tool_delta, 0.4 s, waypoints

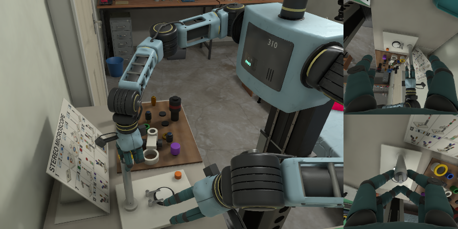R -118 581 552, 0 100 0, -48 0 88, 19, tips 18 -17 130, 19 18 131, -19 5 126, -19 -5 126. L 64 464 337, -25 84 49, -89 0 -46, 112, tips 19 66 131, 19 -66 131, -19 -66 131, -19 66 131. Base. Camera 811, 1 59 81, 100 -1 0

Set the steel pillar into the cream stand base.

R511484500500500628485t500532482i500453463m500468474r500532475 B500500500
